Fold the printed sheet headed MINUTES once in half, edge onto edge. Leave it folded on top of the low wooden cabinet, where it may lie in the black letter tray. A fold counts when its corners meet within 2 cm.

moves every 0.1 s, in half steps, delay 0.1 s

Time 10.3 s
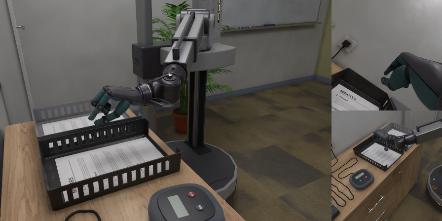C522 R453571416432564465443423471000t515539623i516560622m506537587r491531578l482532570e507556469

Ri501496499
hold
R500500500t500501499i500499500
hold
R500500500i500499500
Ri500497499
Rt500504498m500499499r500500498l501500500
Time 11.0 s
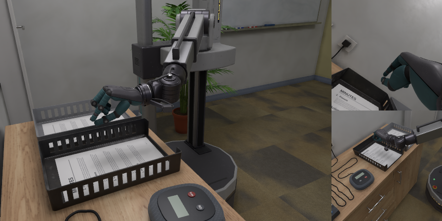C522 R453571417432564465442423471000t515539622i517555621m506537587r491531578l482532570e507556469

R501502498502500499500t500504499m500499498l501500499
R504506501505500491500t500493500i499510502m500499499l501500500
R506510502509500484500t499477502i498523503r500499500l500500501
R510516503513500477500t499472501i498528502m500500501r500500501
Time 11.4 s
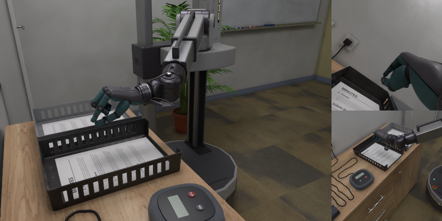C522 R453572417435568467439427469000t516537622i516558621m506536586r491531577l482532569e506555469

R512520503514500471500
R512522503516500467500l500501501
R512522503518500466500t500497499i500503500
R512524503518500466500r500500499
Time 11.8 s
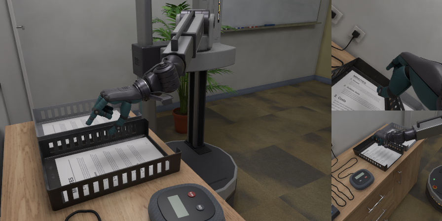C522 R456577418451584475425445462032t515512623i515583623m506536587r491531579l482532570e505548469

R512524503518500466500
R512526503518500466500
R511526505518502466500
R512528503518502466500
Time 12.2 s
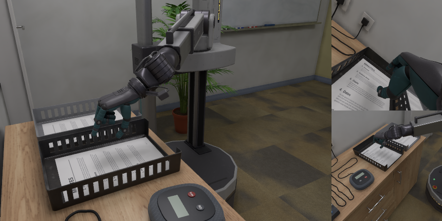C522 R459583419474596487415471457032t515512622i515583623m506536587r491532578l482532570e501542466

R512534503517500468500
R512542503515500469500
R512546503513500475500
R510548503509500484500
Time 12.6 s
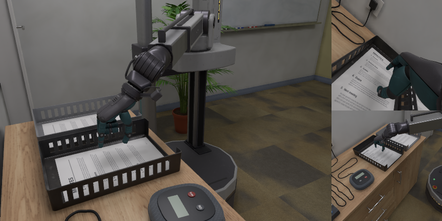C522 R462592421497600499411496455032t515512622i515583623m506536587r491532578l482532570e495540462

R507546504504500493500
R505538504
R504528501
hold
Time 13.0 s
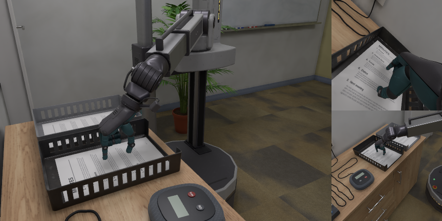C522 R464601422502600501411502455032t515512622i515583623m506536587r491532578l482532570e493546461

R502504499
hold
hold
R497502497
R491508493
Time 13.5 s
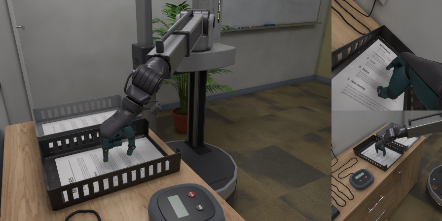C522 R464602422502600501411502455032t515512622i515583623m506536587r491532578l482532570e493548461

R486514492498500499500
R486520492
R490520493
R497514495
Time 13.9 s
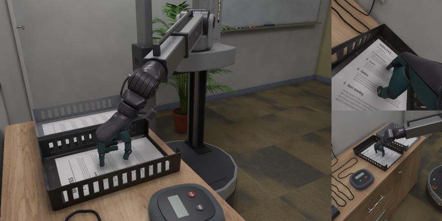C522 R461605420502600501411502455032t515512622i515583623m506536587r491532578l482532570e491551460

R501512498
hold
R501510498
hold
Rt501500500
Ri500501500
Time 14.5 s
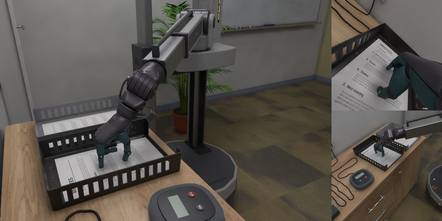C522 R461606420502600501411502455032t514512622i515582623m506536587r491532578l482532570e490552459

hold
R502508501
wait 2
R501508498t501502500i500499500
Rt501507499i501494500m500499497r500499497l501499498
R501510498t501510499i501492500m500498496r500499496l502499496
Rt501510499i501491500m500498496r500499496
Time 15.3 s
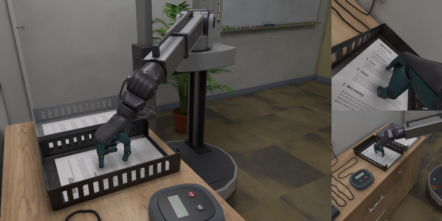C522 R461606420502600500411502455031t515513622i515582623m506536586r491531578l482532570e490552459

Rt500508499m500498496r500499496l502500496
Rt500505500i500492500m500498496r500499496l501499496
Rm500499496r500499496l501499496
Rt500503500m500499496r500499496l501499496
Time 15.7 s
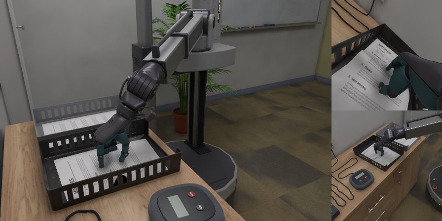C522 R460606419501600500411501455020t515522621i515580623m506533581r491530574l483531564e490552459

Rt500506499i501489499m500499496r500499496
Rt501516496i502478497m500499496r500499496
Rt503527490i505466492m500500497r500499496l500501499
Rt503526490i505466490m500500497r500500496l500501499
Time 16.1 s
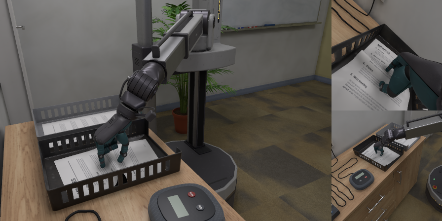C522 R460606419501600500411501455010t516528620i515574623m507532576r492529570l484530560e490552459

R504508501t502518493i503477492m500500497r500500496l500501498
Rm500500497r500500496
Rt502514495i503483493m500500497
Rt502512496i503485494r500500497
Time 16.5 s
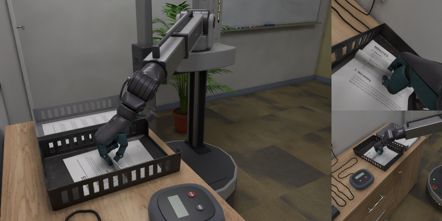C522 R461606420502600500411501455000t516542616i517555620m507532573r492529567l483531558e490552459

Rt501508498i502489496m500500498
R501500498500500500500t500503500i501493498r500500497
Rt500504500i500492498l501500500
R502500501502500499500i501491498
R502498501t501505499i502490497
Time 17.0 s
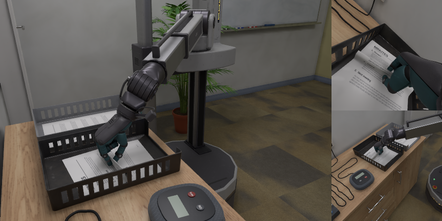C522 R461606419502600500411501455000t516543617i517557621m507532570r492528565l483531557e490552459

R500494500t501510497i502486495
R501490498t501512497i502485494l500500501
R502486499
R502484499
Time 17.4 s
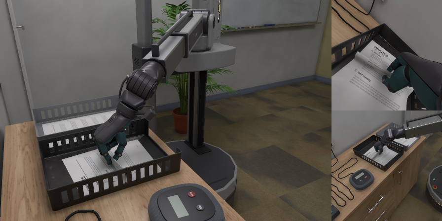C522 R460605420502600501411503455000t516544618i516558621m507532570r492528564l483531556e490550459

R502480501499500502500i503482494
R500476500496500507500
R501470498494500513500
R499462498490500520500
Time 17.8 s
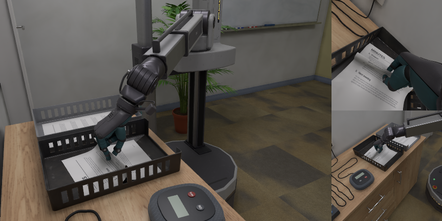C522 R460601420500600500411500455000t515546618i516559622m507532570r492528564l483531556e491547460

R497456497486500527500
R499450498485500531500
R499448498484500533500
R497450497484500535500
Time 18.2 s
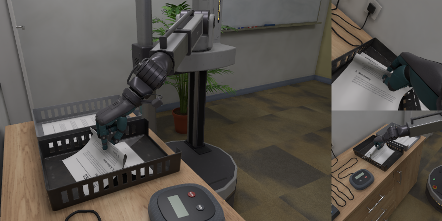C522 R459593419485599492412483456000t515546618i516559622m507532570r492528564l483531556e497545463

R497456497484500535500
R499462498484500535500
R499466498482502534500
R497470497482500534500
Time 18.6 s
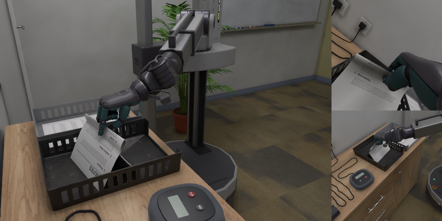C522 R457581418459589480421454460000t515545618i516559622m507532570r492528564l483531556e504546467

R497474497484500533500
R499478498485500531500
R499482496486500527500
R499488498490500520500
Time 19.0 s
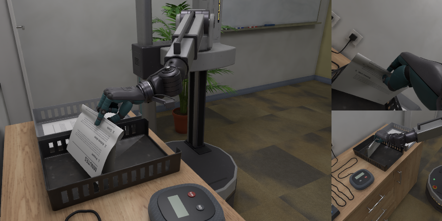C522 R456574418439574470434433467000t515545618i516559622m507532570r492528564l483531556e508552469

R499492498494500515500
hold
hold
hold
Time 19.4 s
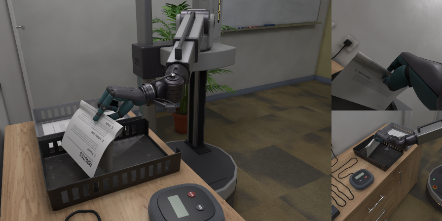C522 R455572417432565467442424471000t515545618i516559622m507532570r492528564l483531556e509556470

hold
hold
R503514505499504502500
R506530510498506501500
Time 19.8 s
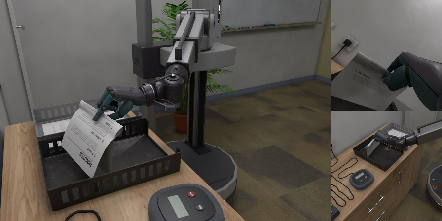C522 R455572417432565467442424471000t515545618i516559622m507532570r492528564l483531556e509556470

R510548515498510501500
R515558519499512502500
R526562520499510502500
R536562520
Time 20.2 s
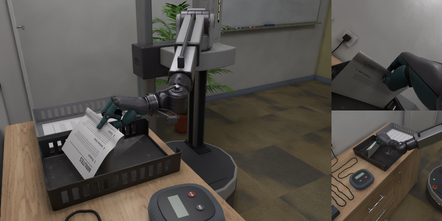C522 R457581421429564470441423476000t515545618i516559622m507532570r492528564l483531556e512564470

R543560518500504500500
R545554517
R542550514502500499500
R538544513
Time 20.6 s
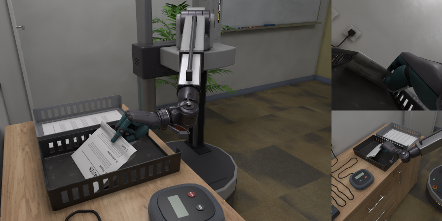C522 R465594425427563472441422478000t515545618i516559622m507532570r492528564l483531556e519575472

R530536511501500498500
R523526508
R513512504
R504504499
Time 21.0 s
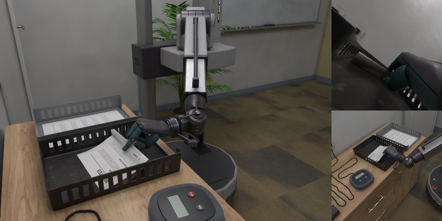C522 R472602427428564472441423477000t515545618i516559622m507532570r492528564l483531556e525582474

hold
hold
R502498501i503483494
R504494501t501500500i502492498m500500503r500500502l501500503
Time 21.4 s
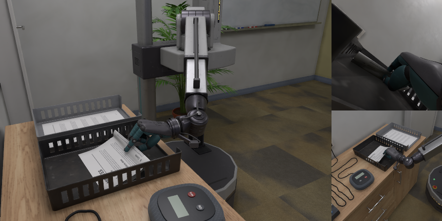C522 R472602427428564472440423477000t515545618i516559622m507532570r492528564l483531556e525582474

R506492502t500482503i500509501m500502510r500501505l501499507
R504494499t499470504i498521502m500503511r499502511l500501509
R504494499t499471503i498524502m500502512r499502509l499502511
R504494499t500483500i499515500m500501504l499502508
